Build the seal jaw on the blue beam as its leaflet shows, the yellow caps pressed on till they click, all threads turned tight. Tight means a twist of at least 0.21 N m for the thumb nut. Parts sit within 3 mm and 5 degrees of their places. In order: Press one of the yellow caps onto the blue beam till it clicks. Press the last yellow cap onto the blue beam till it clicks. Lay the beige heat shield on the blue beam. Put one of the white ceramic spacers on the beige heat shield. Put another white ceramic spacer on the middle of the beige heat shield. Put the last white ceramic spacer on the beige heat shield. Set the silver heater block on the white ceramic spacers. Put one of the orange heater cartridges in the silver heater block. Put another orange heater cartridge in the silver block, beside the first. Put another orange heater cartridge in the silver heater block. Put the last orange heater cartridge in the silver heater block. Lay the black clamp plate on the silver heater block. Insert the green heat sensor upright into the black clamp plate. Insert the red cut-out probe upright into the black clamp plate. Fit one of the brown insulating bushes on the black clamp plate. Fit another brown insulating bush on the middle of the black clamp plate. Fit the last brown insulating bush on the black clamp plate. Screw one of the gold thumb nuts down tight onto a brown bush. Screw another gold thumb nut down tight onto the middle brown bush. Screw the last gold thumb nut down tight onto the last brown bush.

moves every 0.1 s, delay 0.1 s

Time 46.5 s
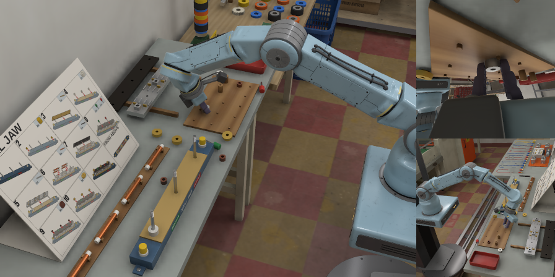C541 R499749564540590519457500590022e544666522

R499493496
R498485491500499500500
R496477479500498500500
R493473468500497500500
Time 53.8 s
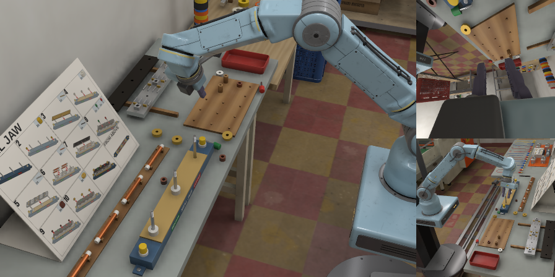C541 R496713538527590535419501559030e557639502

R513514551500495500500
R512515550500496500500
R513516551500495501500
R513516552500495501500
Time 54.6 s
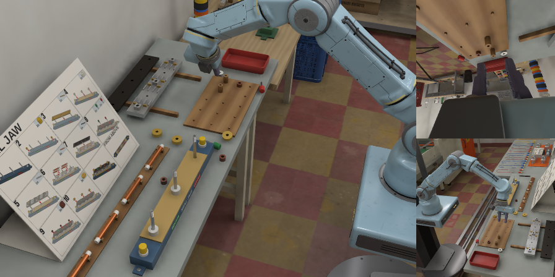C541 R507727584521590539411501546030e560644525

R512520549500494501500
R512521548500495501500
R510522542500495500500
R509521535500496500500
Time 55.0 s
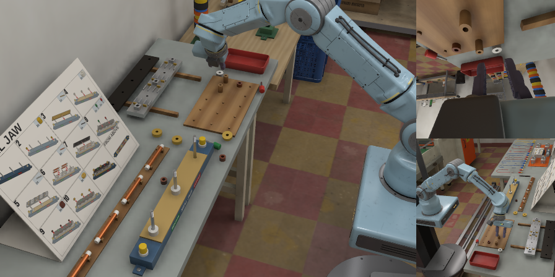C541 R512736605518590540408501539030e561652539

R506518525501496500500
R504515516
R501509506
R500502502500499501500
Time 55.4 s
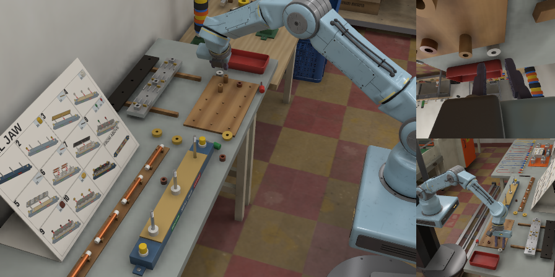C541 R514744614516590541406501534030e561659547

R500500500
hold
R500501500
R500504500
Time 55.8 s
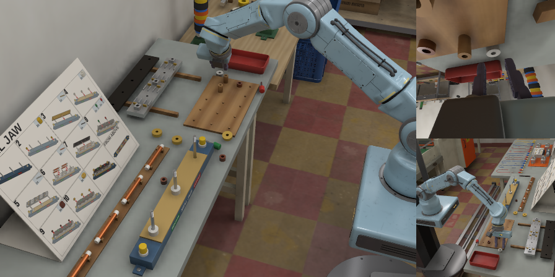C541 R514744615515590541406500534030e561659547

R500508500
R500511500
R500512500
R499511500
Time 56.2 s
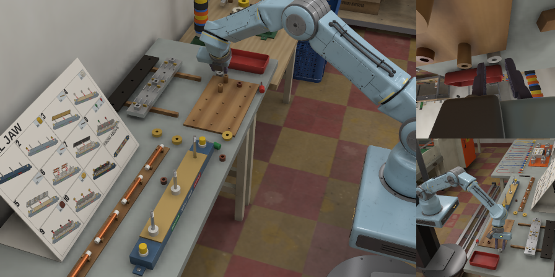C541 R514748615515590541406500534030e561661548

R499508500
R498505500
R498503501
hold
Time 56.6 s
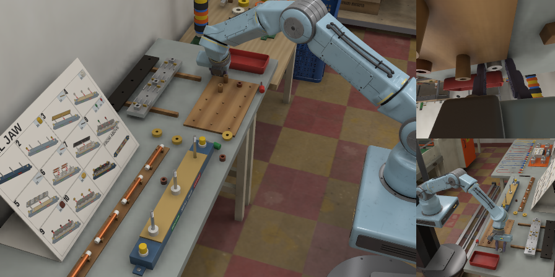C541 R513751615515590541406500534030e560663548

hold
R500499500500500500484
hold
R500500500
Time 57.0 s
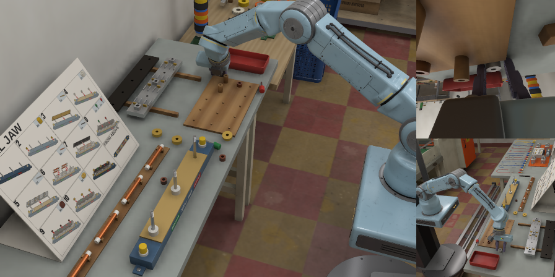C541 R513751615515590541406500534025e560663548

hold
R500499500
R499493499500501500500
R496487498500502500500
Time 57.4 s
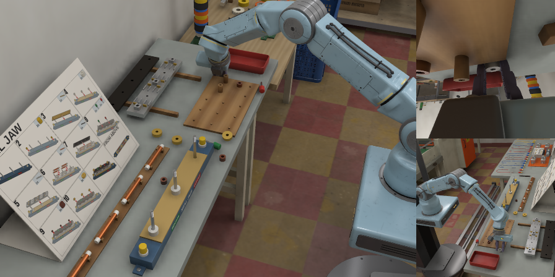C541 R513750615515590541406500534022e560663548

R488482491500506500500
R480479482500511500500
R477480469500515499500
R480482459500517499500
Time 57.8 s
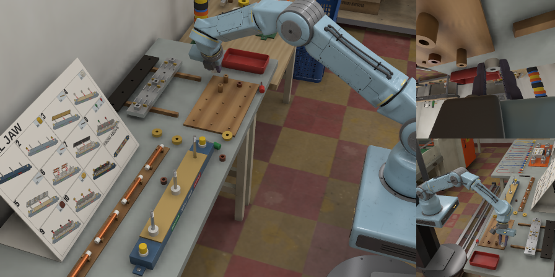C541 R507742609520590539411500545022e557663545

R483484453500517500500
R486484450500517500500
R488486449500517500500
R490487449500516499500
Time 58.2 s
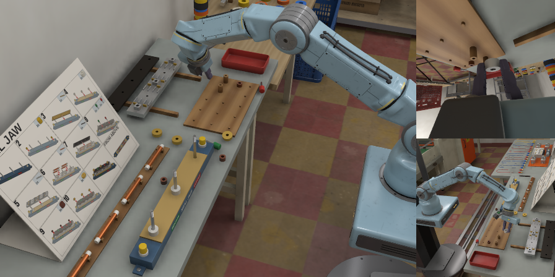C541 R500735588529590533425500566022e551661533

R491487448499516499500
R491488449499515500500
R492488448500516500500
R493488446500516499500
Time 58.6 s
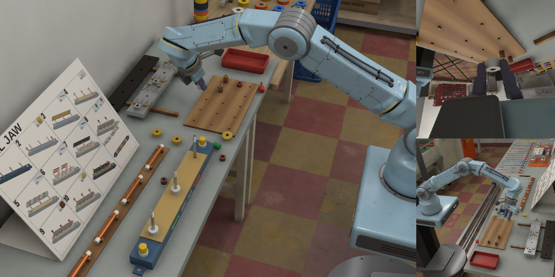C541 R496729566536590525443500582022e548658521

R493489448500516499500
R493489448499516500500
R494489446499516500500
R494490448500516500500
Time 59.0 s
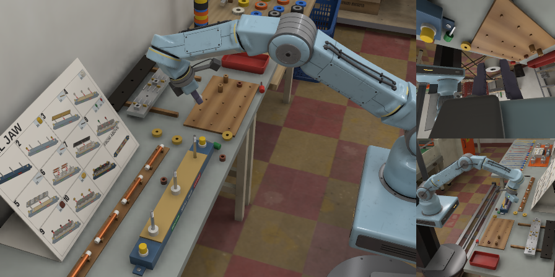C541 R494724542541590515465500594022e547655510

R494491449500516500500
R495492448499516500500
R495493452500515499500
R496495459500514499500
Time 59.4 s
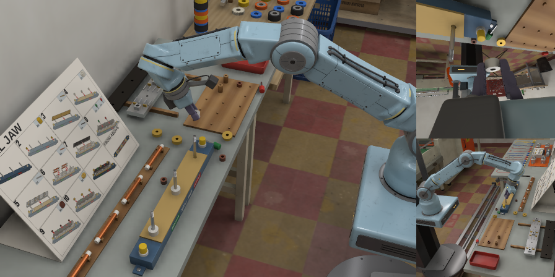C541 R492721522543590506486500599022e547653500

R497499467499513500500
R498501474499511500500
R498505484500507500500
R499507492500504500500
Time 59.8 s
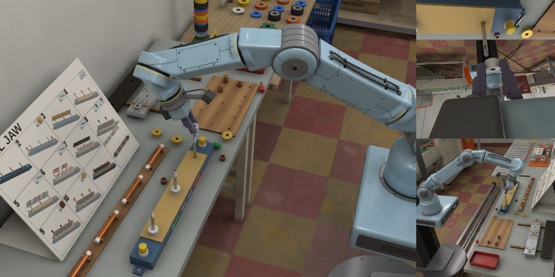C541 R491720506544590497507500600022e546654495

hold
R500501500
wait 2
R500501501
R500504501
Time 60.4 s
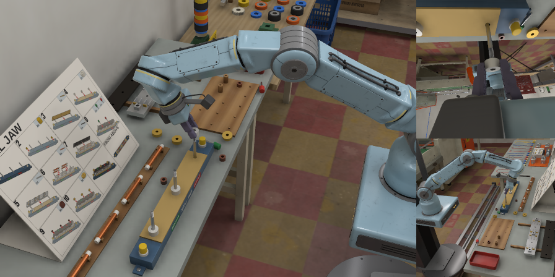C541 R490721505544590496509500600022e546654494

R500508501
R500512500
R500518500
R500524500
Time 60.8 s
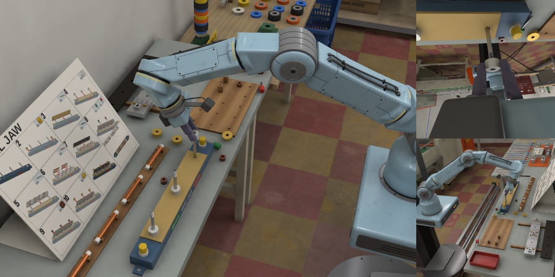C541 R491725505544590496509500600022e545655494

R500526500
R500526500
R500524500
R500520500
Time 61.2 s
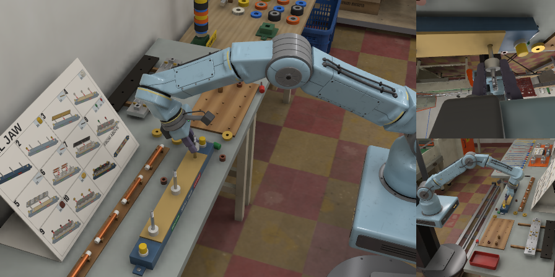C541 R491736505544590496509500600022e543660494

R500513500
R500507500
R500504500
hold
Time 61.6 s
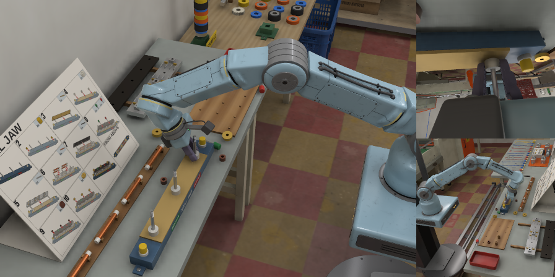C541 R491742505544590496509500600022e541662494

hold
R500501500500500500510
R500501500500500500508
R500501500
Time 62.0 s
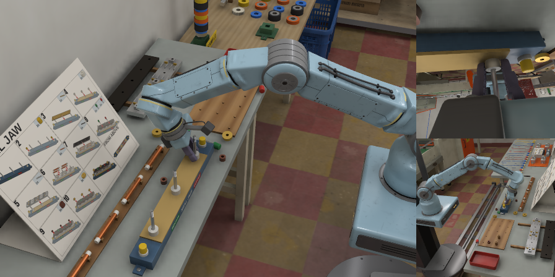C541 R491742505544590496509500600029e541662494

hold
R500498500
R500494499
R500484498
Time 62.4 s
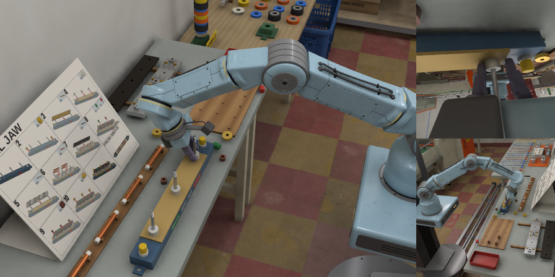C541 R491742505544590496509500600030e541662494

R500471499
R500460500
R500452500
R499456503500497501500
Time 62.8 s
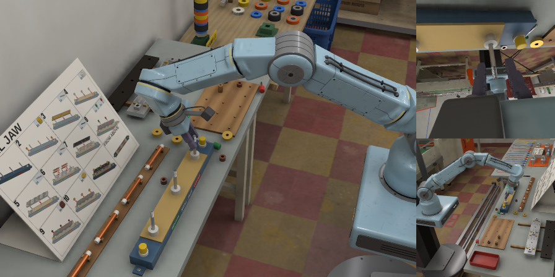C541 R491728504544590496509500600030e544657494

R497464508501493502500
R494477515502489503500
R491492522503486504500
R488501528503484506536
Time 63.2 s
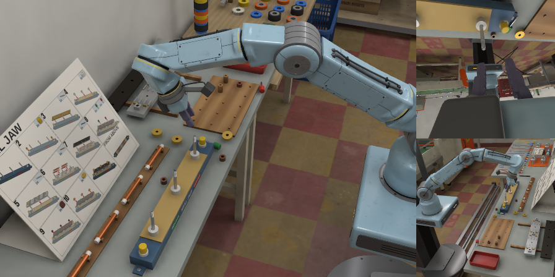C541 R488714509540591503497498600030e547652495

R487505531503482507500
R487506532502482507500
R487508531502483506500
R486509532502483507500
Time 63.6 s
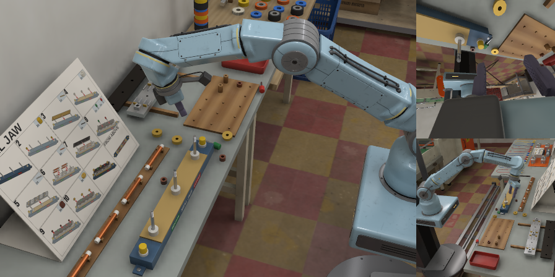C541 R483716522529594515471493596065e547653499

R486510532501482507500
R486510532501482507500
R486510532500483508500
R485511531500483508500
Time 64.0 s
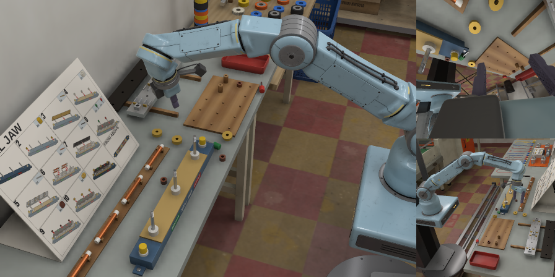C541 R476721536514596523448488584066e547654505

R486511532499483507500
R486512530499483507500
R486511531498482507500
R486512529498482507500
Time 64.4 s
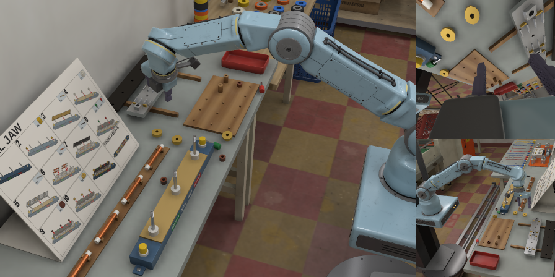C541 R470725550498597523429483568066e547656515

R487513528498483507500
R488512527497483507500
R488513526497482506500
R489513521497484506500
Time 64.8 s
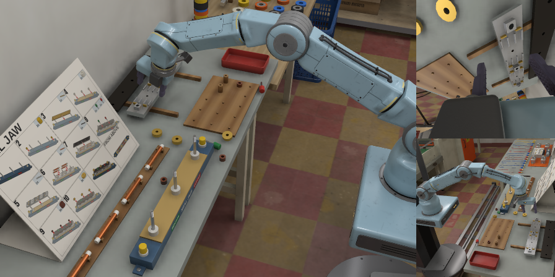C541 R464730562484597516415478548066e548662526

R492512515497487505500
R496509510498491503500
hold
R499501500499499501500
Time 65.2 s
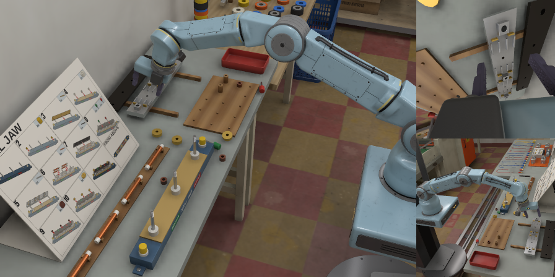C541 R462735568477597509409475533066e548669535

hold
hold
B500496500
B500484500
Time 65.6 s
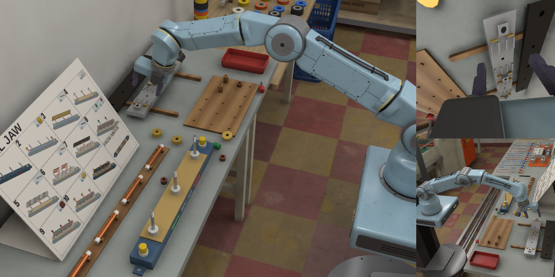C541 R461735568476597509409474533066e549669535

B500468500
B500457500
B500453500
B500458500
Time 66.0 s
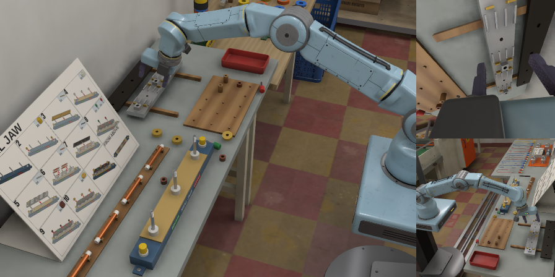C541 R466735581476597509409474533066e553669546

B500471500
B500487500
hold
hold
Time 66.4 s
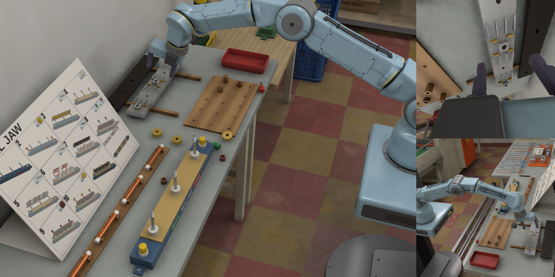C541 R470735592476597508409474533066e557669559

hold
hold
hold
R498509501
R495518502
